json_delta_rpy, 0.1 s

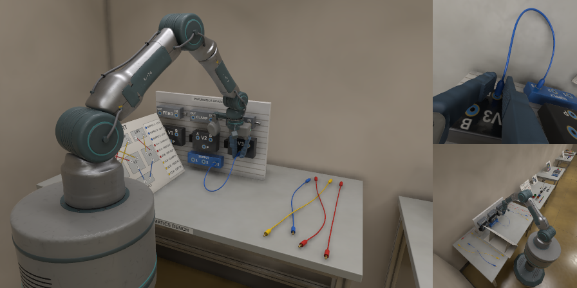R 680 -127 128, 19 2 -98, -6 100 1, 18. Base. Camera -507 -625 593, 85 43 -31, 46 -89 3

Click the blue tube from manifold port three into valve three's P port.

{"arm": {"position": {"x": -0.4, "y": 0.3, "z": -4.2}, "rotation": {"roll": 0.2, "pitch": -2.3, "yaw": 0.0}}}
